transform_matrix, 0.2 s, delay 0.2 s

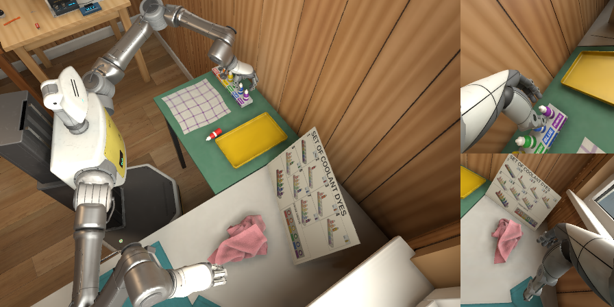R 377 -560 233, 0 0 -100, 100 0 0, 104, tips 9 -10 133, 25 112 135, 7 113 135, -11 113 131. L 704 197 116, 1 0 -100, -100 9 -1, 38, tips 14 -24 134, 26 -77 135, 7 -78 136, -11 -44 71. Base. Camera 444 -666 1154, 10 46 -88, 98 -22 0
right matrix: 0.000 1.000 -0.002 0.377 1.000 0.000 0.002 -0.560 0.002 -0.002 -1.000 0.233; gripper: 0.104; thumb: 0.009 -0.010 0.133; index: 0.025 0.112 0.135; middle: 0.007 0.113 0.135; ring: -0.011 0.113 0.131
left matrix: -0.092 -0.996 0.006 0.704 -0.996 0.092 0.002 0.197 -0.003 -0.005 -1.000 0.116; gripper: 0.038; thumb: 0.014 -0.024 0.134; index: 0.026 -0.077 0.135; middle: 0.007 -0.078 0.136; ring: -0.011 -0.044 0.071
base: 0.000 0.000 0.000

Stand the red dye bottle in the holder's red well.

right matrix: 0.000 1.000 -0.001 0.377 1.000 0.000 0.001 -0.560 0.001 -0.001 -1.000 0.233
left matrix: -0.093 -0.996 0.003 0.678 -0.996 0.093 0.004 0.176 -0.004 -0.002 -1.000 0.137
